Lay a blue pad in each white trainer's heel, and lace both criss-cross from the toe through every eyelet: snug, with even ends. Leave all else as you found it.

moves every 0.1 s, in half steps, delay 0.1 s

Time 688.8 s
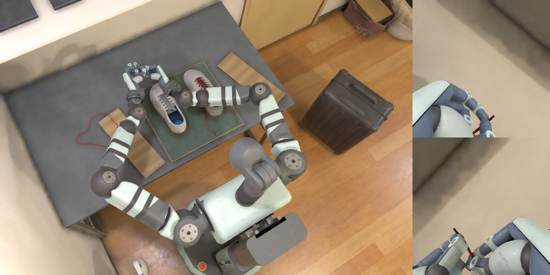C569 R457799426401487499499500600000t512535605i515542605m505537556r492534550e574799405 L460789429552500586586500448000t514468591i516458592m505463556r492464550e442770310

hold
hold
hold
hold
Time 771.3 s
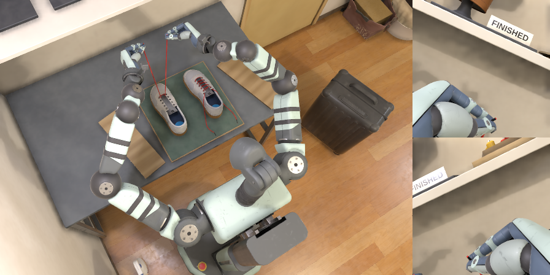C569 R486750433404526489488500599000t510535606i514543605m505537557r492535550e590775404 L466749421553526581584500445000t512464605i514456606m506463557r492465550e444762308

R503506497 L474508515
R501508498 L450520532
R501508498 L431528546
R500508497 L418536552500498500500
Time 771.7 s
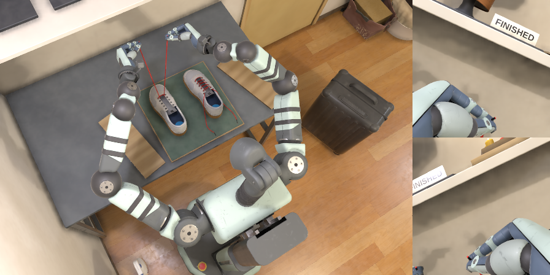C569 R486752433404526489489500599000t510535606i514543605m505537557r492535550e591775405 L461751425553526581584500445000t512464605i514456606m506463557r492465550e444764309

R500508497 L414540551500496500500
L413542542500492500500
L411548535500490500500
L417556528502492501500
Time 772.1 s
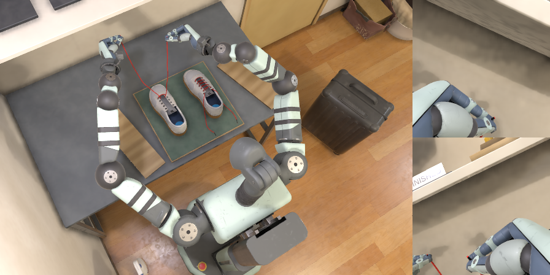C569 R486753433404526489488500599000t510535606i514543605m505537557r492535550e591776405 L443759436551526582585500447000t512464605i514456606m506463557r492465550e446768317

R503498497 L425566521500494503500
L459580505499504507500e490552512
L499592489498514512500
L523600475499522514500
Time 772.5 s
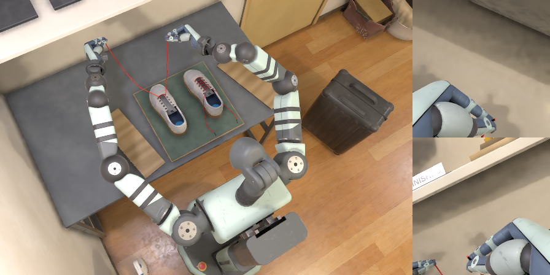C569 R486753433404526489488500599000t510535606i514543605m505537557r492535550e591776405 L428773441548528583586502449000t512464605i514456606m506463557r492465550e446776322

L534598468499526514500
L522596467498528519500
L505594465497528523500
L481584466497528526500
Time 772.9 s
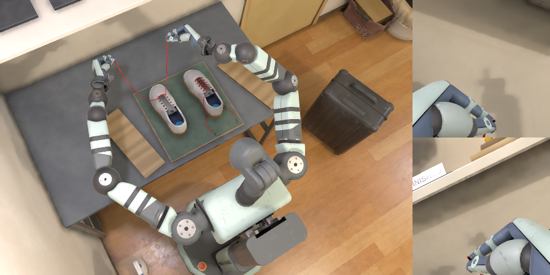C569 R486753432404526489488500599000t510535606i514543605m505537557r492535550e591776405 L433794436558535574576511435000t512464605i514456606m506463557r492465550e439786314

L466576466496528527500
L457570464496528527500
L458564463494526529500
L465558461494524529500
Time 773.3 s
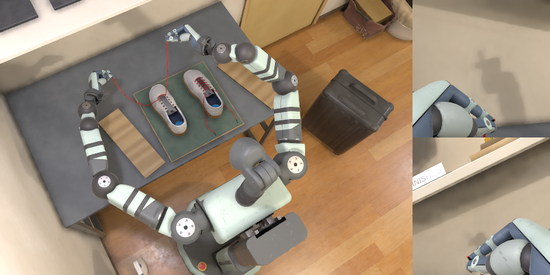C569 R486753433404526489488500599000t510535606i514543605m505537557r492535550e591776405 L426811429563548561558522422000t512464605i514456606m506463557r492465550e438792313

L472556459493524531500
L477554455494524532500
L481548453493524531500
L487548450493522531500
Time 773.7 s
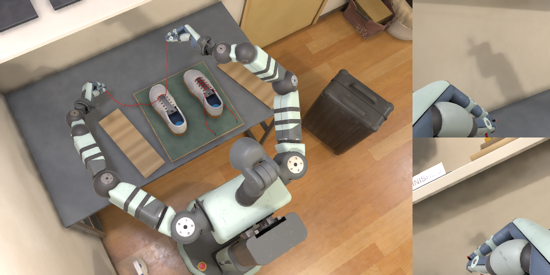C569 R486753433404526489488500599000t510535606i514543605m505537557r492535550e591776405 L420823422561562549541529413000t512464605i514456606m506463557r492465550e438795314

L491544451493522531500
L499544455494524529500
L503542459494526529500
L508542462493528528500
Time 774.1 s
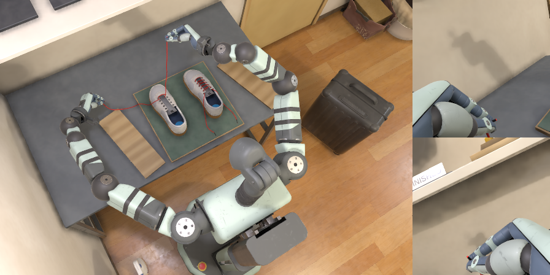C569 R486753433404526489488500599000t510535606i514543605m505537557r492535550e591776405 L416834411551578536516532407000t512464605i514456606m506463557r492465550e437795312

L512538466494528526500
L517538470495530525500
L521536471495530525500
L524536474494530523500
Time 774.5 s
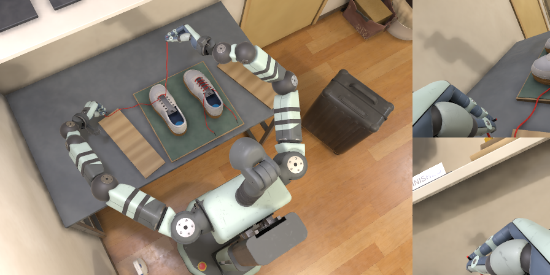C569 R486753433404526489488500599000t510535606i514543605m505537557r492535550e591776405 L417844403541588523491529405000t512464605i514456606m506463557r492465550e437795312

L528534476495532522500
L528536476495532522500
L528534476495532522500
L528534476497532523500
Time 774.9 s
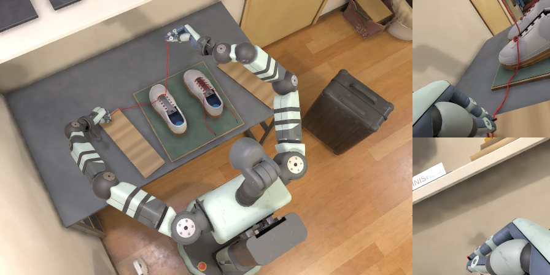C569 R486753433404526489488500599000t510535606i514543605m505537557r492535550e591776405 L421851399531594514469524408000t512464605i514456606m506463557r492465550e438793313

L528534476497532523500
L527534473495530522500
L528532476495530522500
L528534476495530522500
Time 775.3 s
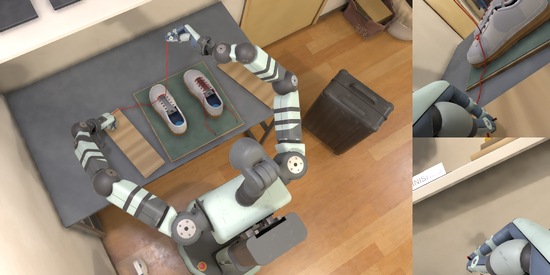C569 R486753433404526489488500599000t510535606i514543605m505537557r492535550e591776405 L426860393516599505443513419000t512464605i514456606m506463557r492465550e439790315

L523532478496528520500
L518524481497522516500
L513514487498514512500
L508506494498508506500
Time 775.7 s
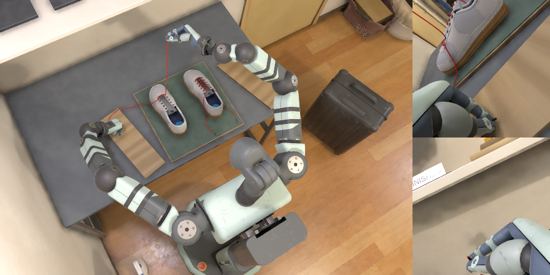C569 R486753433404526489488500599000t510535606i514543605m505537557r492535550e591776405 L430867389502600501428502431000t512464605i514456606m506463557r492465550e441786318

L504500495
hold
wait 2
Lt501498499i500504499m500501501r500500501
Lt501506500i500496500m500501504r500501503
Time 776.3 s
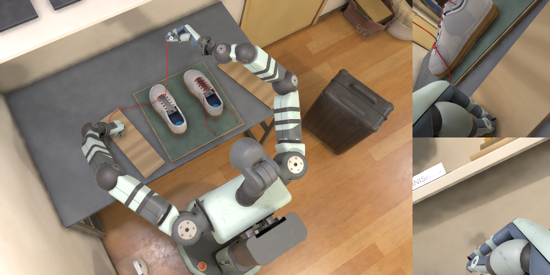C569 R486753433404526489488500599000t510535606i514543605m505537557r492535550e591776405 L431867388500600500425500434000t512464605i514456606m506463557r492465550e442786319

Lt501511500i499490500m500500505r500501505
Lt501512499i499488499
Lt501510499i499489498
Lt500504499i499490498
